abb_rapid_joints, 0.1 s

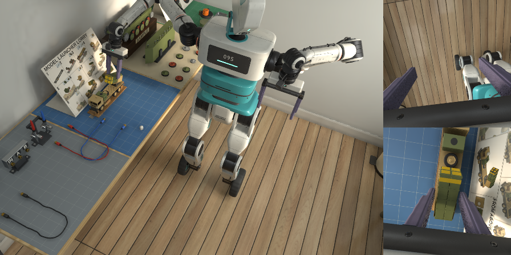R joints 67 129 -89 113 -79 56 -18, 206 -595 911, 23 0 -97, -1 -100 0, 49. L joints -12 130 40 111 135 -95 42, 339 281 1184, 0 0 -100, 0 -100 0, 128. Torso joints 375. Base. Camera 1469 315 2191, -64 -22 -74, -41 91 9
T_ROB_R: MoveAbsJ [67.1,128.9,-89.3,113.4,-78.9,56.1,-18.3], vmax, fine, tool0;
T_ROB_R: g_MoveTo 49.3;
T_ROB_L: MoveAbsJ [-11.7,130.3,40.5,110.8,135.4,-94.8,41.8], vmax, fine, tool0;
T_ROB_L: g_MoveTo 128.0;
Set_torso [375.5];
Set_base [0.0,0.0,0.0];

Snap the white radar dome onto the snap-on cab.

T_ROB_R: MoveAbsJ [68.6,131.1,-86.1,114.5,-77.8,60.6,-18.5], vmax, fine, tool0;
T_ROB_R: g_MoveTo 33.3;
T_ROB_L: MoveAbsJ [-11.7,130.3,40.4,111.0,135.3,-94.6,41.8], vmax, fine, tool0;
Set_torso [376.6];
Set_base [0.1,0.0,0.0];
